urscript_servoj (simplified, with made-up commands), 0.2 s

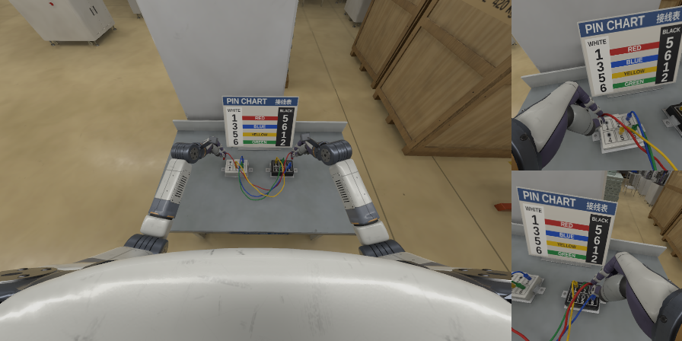R joints 12 20 -14 104 26 -63 40, 572 -161 167, 10 48 -87, 98 -20 0, 0, tips 13 39 125, 17 53 126, 7 44 68, -10 41 61, -21 40 55. L joints 14 14 -12 91 27 -56 28, 604 148 127, 10 -49 -87, -99 -15 -3, 0, tips 14 -34 124, 17 -49 125, 6 -44 68, -10 -42 60, -21 -40 55. Torso joints 853. Base. Head 0 58. Camera 119 1 750, 53 0 -85, 0 -100 0
right: servoj([0.2018, 0.3549, -0.2466, 1.8086, 0.4497, -1.1044, 0.7026])
right: rq_move(255)
right: set_thumb([0.013, 0.039, 0.125])
right: set_index([0.017, 0.053, 0.126])
right: set_middle([0.007, 0.044, 0.068])
right: set_ring([-0.010, 0.041, 0.061])
right: set_little([-0.021, 0.040, 0.055])
left: servoj([0.2464, 0.2387, -0.2080, 1.5942, 0.4711, -0.9774, 0.4952])
left: rq_move(255)
left: set_thumb([0.014, -0.034, 0.124])
left: set_index([0.017, -0.049, 0.125])
left: set_middle([0.006, -0.044, 0.068])
left: set_ring([-0.010, -0.042, 0.060])
left: set_little([-0.021, -0.040, 0.055])
set_torso([0.853])
set_base([0.000, 0.000, 0.0000])
set_head([0.0007, 1.0114])

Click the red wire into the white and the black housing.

right: servoj([0.1545, 0.3541, -0.2079, 1.7306, 0.6237, -0.9356, 0.6252])
right: set_thumb([0.016, 0.046, 0.123])
right: set_index([0.018, 0.045, 0.124])
left: servoj([0.2264, 0.2357, -0.1703, 1.5424, 0.6380, -0.8936, 0.4488])
left: set_thumb([0.015, -0.040, 0.122])
left: set_index([0.018, -0.043, 0.123])
left: set_middle([0.006, -0.044, 0.067])
left: set_ring([-0.010, -0.042, 0.059])
left: set_little([-0.021, -0.040, 0.054])
set_base([0.000, 0.000, 0.0001])
set_head([-0.0017, 1.0098])
